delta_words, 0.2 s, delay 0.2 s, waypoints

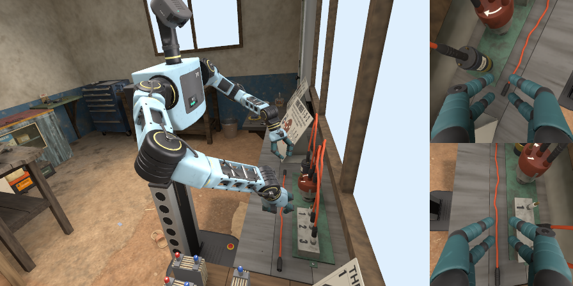R 166 573 601, 31 85 43, 93 -19 -30, 23, tips 18 -19 131, 19 20 131, -19 19 131, -19 -19 131. L 281 574 948, 26 89 -37, -97 23 -13, 22, tips 18 19 131, 19 -19 131, -19 -19 131, -19 19 131. Base. Camera 708, -5 44 89, 99 11 0

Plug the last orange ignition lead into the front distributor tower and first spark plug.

R left 16 down 24 near 55 tipnear 14 tipleft 10 open 1t500500500i500500500m500501500r500499500 L down 24 near 1 tipaway 14 cw 10 tipleft 6 open 1i500499500m500499500r500500500 B500500500
